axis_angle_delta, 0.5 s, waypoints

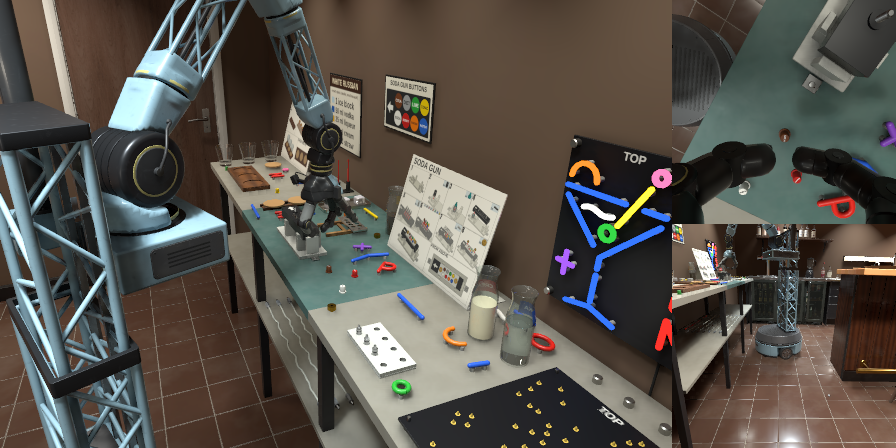R 571 87 1018, 0 6 -100, 99 17 1, 13, tips 0 -19 158, 30 124 157, 0 17 160, -30 123 158. Base. Camera -242 -886 1554, 62 69 -37, 74 -67 0

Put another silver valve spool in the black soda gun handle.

position: -8.8 -18.6 -1.5; rotation: 0.91 0.31 -0.29 3.9; gripper: 1.3; thumb: 0.0 0.0 0.0; index: 0.0 0.0 0.0; middle: 0.0 0.0 0.0; ring: 0.0 0.2 -0.1
base: 0.0 0.0 0.0
